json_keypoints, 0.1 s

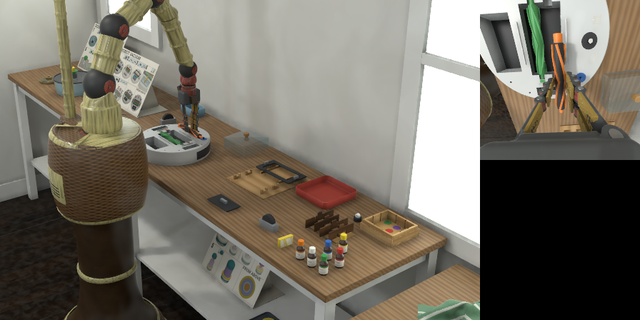R 521 154 142, 1 -1 -100, 100 5 0, 27. Base. Camera -974 -2539 1400, 50 76 -42, 84 -55 0
{"arm": {"points": [520.4, 155.6, 261.9, 497.6, 153.2, 141.8, 544.4, 155.4, 142.0]}, "base": [0.0, 0.0, 0.000]}

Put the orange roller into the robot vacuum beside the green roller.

{"arm": {"points": [508.2, 203.4, 255.1, 490.6, 202.4, 135.1, 526.3, 204.4, 135.1]}}
